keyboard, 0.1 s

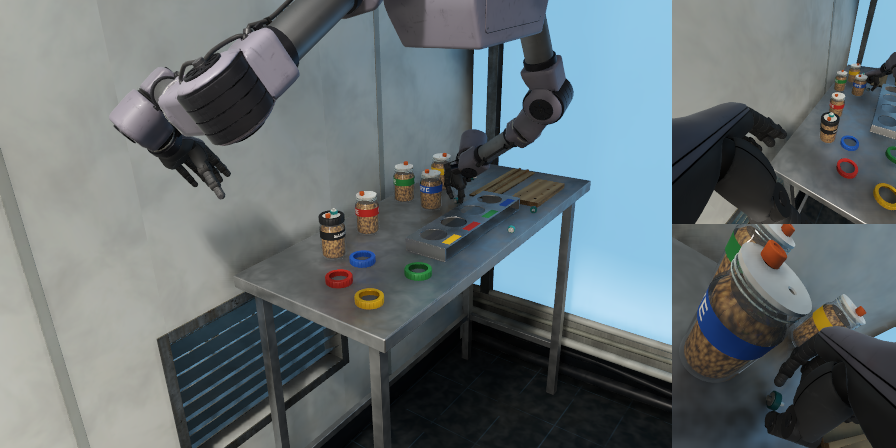R 329 663 1704, 12 99 7, -30 -3 95, 16, tips 15 25 124, 22 68 125, 5 43 74, -11 40 66, -27 38 59. L -250 366 1090, 49 87 7, 15 0 -99, 96, tips 15 12 123, 26 -105 124, 5 -106 125, -16 -106 122, -40 -102 103. Base. Camera 687, -3 39 92, 100 7 0

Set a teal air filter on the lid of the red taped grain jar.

R> f1 x2 thumb 0 3 0 index 0 -3 0
